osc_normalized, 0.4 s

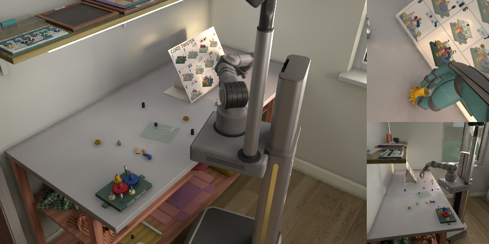R 220 -527 30, -1 0 -100, 100 -2 -1, 20, tips 12 23 105, 20 55 106, 5 56 105. Base. Camera -271 1338 1110, 31 -76 -57, -92 -38 0

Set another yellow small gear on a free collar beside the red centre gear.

[0.000, 0.000, 0.000, 0.000, 0.000, 0.000, 1.00, 0.001, 0.031, 0.000, 0.001, -0.049, 0.001, 0.000, -0.042, 0.001, 0.000, 0.000, 0.000]
